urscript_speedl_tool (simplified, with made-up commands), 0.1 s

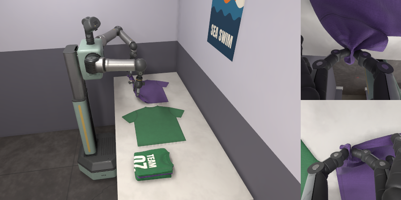R -138 1057 1750, -15 99 -2, -15 0 99, 2, tips 0 -12 143, 23 78 145, 0 8 144, -23 78 145. L -226 997 2037, -20 98 -4, 15 -1 -99, 2, tips 0 12 144, 23 -88 140, 0 -8 145, -23 -91 139. Base. Camera 1939, -1 54 84, 100 1 0

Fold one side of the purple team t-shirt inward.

right: speedl(in_tool([-0.022, -0.001, -0.034, 0.01, 0.13, 0.00]), a=5)
right: rq_move(254)
right: set_thumb([0.000, 0.000, 0.000])
right: set_index([0.000, 0.000, 0.000])
right: set_middle([0.000, 0.000, 0.000])
right: set_ring([0.000, 0.000, 0.000])
left: speedl(in_tool([0.064, -0.004, -0.077, 0.02, -0.07, -0.01]), a=5)
left: rq_move(255)
left: set_thumb([0.000, 0.000, 0.000])
left: set_index([0.000, 0.000, 0.000])
left: set_middle([0.000, 0.000, 0.000])
left: set_ring([0.000, 0.000, 0.000])
set_base([0.000, 0.000, 0.00])
